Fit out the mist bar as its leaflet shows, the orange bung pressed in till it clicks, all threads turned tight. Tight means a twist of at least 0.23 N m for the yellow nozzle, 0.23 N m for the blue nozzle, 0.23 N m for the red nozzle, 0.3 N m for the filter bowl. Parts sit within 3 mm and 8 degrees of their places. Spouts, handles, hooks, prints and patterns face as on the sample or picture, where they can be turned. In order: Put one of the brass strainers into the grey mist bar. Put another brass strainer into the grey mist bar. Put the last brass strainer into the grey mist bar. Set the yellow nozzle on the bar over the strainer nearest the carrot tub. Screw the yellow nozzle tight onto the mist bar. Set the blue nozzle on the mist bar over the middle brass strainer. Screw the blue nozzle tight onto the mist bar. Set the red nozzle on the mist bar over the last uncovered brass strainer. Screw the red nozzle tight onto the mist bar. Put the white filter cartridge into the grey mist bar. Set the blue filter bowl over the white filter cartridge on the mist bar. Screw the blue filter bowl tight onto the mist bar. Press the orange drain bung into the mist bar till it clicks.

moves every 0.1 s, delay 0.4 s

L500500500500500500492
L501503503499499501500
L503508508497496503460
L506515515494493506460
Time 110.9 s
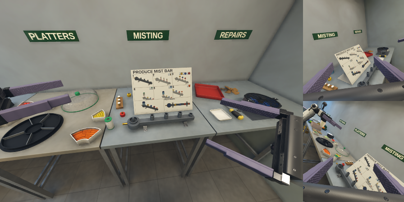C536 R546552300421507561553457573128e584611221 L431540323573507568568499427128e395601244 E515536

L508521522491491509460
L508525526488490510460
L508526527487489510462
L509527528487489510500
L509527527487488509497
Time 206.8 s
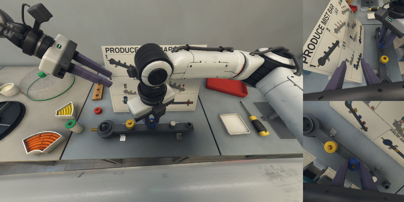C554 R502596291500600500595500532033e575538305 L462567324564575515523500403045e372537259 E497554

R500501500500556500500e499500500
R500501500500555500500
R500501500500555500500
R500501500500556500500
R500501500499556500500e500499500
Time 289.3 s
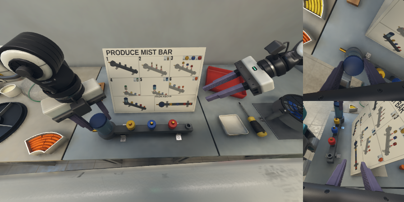C554 R559582318431573506509500600045e637537246 L452590291500600500590500544059e380532272 E497554

L500500500500556500500
L501500500500555500500e499499500
L501500500500555500500
L501500500500556500500
L500500500500556500500
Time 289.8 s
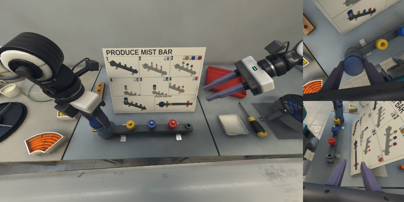C554 R559582318431573506509500600045e637537246 L452590291500600500589500454059e380533272 E497554

L500500500500556500500
L501500500500555500500
L501500500500555500500e499500500
L501500500500556500500
L501500500500556500500
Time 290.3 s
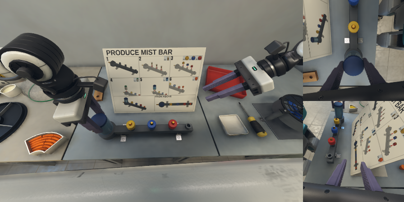C554 R559582318432573506509500600045e637537246 L452591291500600500506500400059e380534272 E497554

L500500500500556500500
L500500500500556500500
L500500500500555500500e500501500
L501500500500555500500
L501500500500556500500
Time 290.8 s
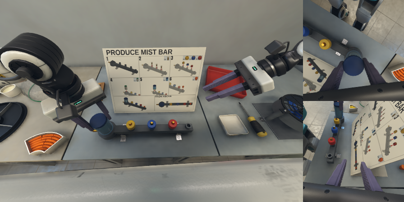C554 R559582318432573506509500600045e637537246 L452591291500600500417500445059e380535272 E497554

L500500500500556500500e500500500
L500500500500556500500
L500500500500552500510
L500500500500532500500
L500500500500512500500
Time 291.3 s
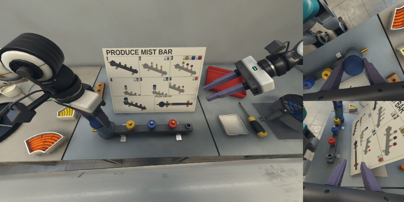C554 R559582318432573506509500600045e637537246 L452591291500600500415500553059e380537272 E497554

hold
hold
hold
hold
hold
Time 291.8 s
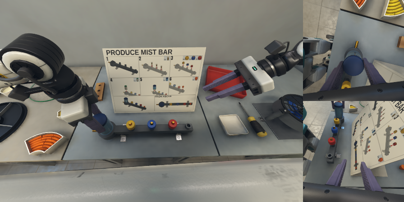C554 R559582318431573506509500600045e637537246 L452591291500600500460500592059e381537273 E497554

L500500500500496500500
L500500500500476500500
L500500500500456500500
L500500500500447500500e500497500
L500500500500445500500
